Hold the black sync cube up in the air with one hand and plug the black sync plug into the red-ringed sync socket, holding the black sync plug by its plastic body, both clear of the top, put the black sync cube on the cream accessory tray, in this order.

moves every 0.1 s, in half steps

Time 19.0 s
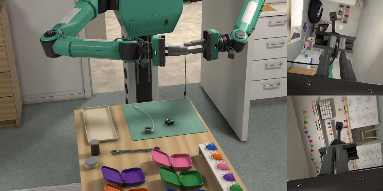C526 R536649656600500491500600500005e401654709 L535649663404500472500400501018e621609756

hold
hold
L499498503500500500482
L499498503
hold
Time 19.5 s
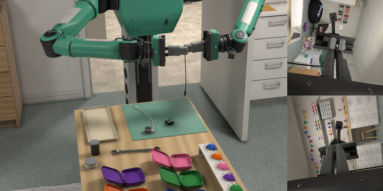C526 R536649656600500491500600500005e401654709 L535649662404500472500400501005e620609756

hold
hold
hold
R499498503500500500513
hold
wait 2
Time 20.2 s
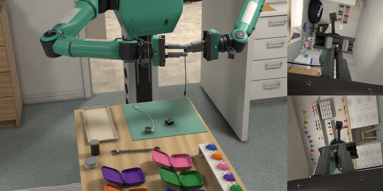C526 R536649656600500491500600500018e401654709 L535648662404500472500400501005e620609756

R494498497
R481498488
R472512479502506512537
R468538472509518532500
R473552472513526543500e486372487
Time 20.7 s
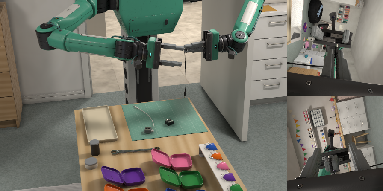C526 R531654652598511485489599504052e397646709 L535649662404500472500400501005e620609756

R481554479514526545500e508356486 Le494500494
R489554485514526545500e532344487
R488556486514526545500
R486554487516526544500e592326501
R483556487518528547500e625334510 L502498503
